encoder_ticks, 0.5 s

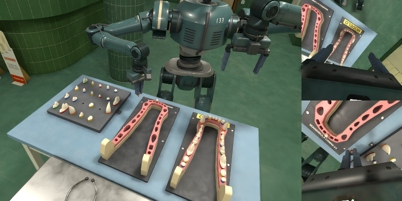R joints 47 71 -53 133 -102 95 11, 325 -280 94, 1 0 -100, 71 -70 1, 10. L joints 116 31 -90 98 -65 100 -110, 416 100 320, 0 0 -100, 0 100 0, 110. Torso joints 441. Base. Camera 1074 -199 677, -76 -2 -64, -8 99 6
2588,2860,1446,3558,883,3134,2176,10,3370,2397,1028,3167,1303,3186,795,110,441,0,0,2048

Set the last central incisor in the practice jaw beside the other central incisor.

2668,2633,1320,3569,822,3212,2132,0,3370,2397,1028,3167,1303,3185,796,110,442,0,0,2048
